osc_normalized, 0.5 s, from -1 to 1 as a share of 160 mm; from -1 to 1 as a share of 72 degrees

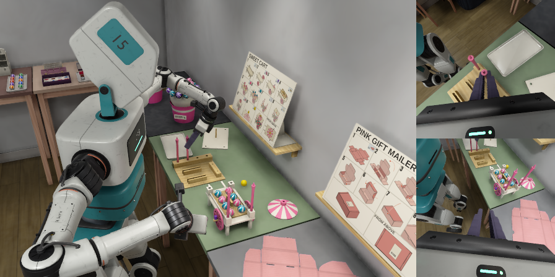R 346 -200 212, 3 65 -76, 100 -4 0, 20. L 248 428 113, -50 6 -87, 12 99 0, 8. Base. Camera 481 -1050 1054, -8 85 -52, 99 10 1

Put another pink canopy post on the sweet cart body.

[0.000, 0.000, 0.000, 0.000, 0.000, 0.000, 0.69, 0.029, -0.065, 0.217, 0.000, -0.001, 0.007, 1.00, 0.000, 0.000, 0.000]
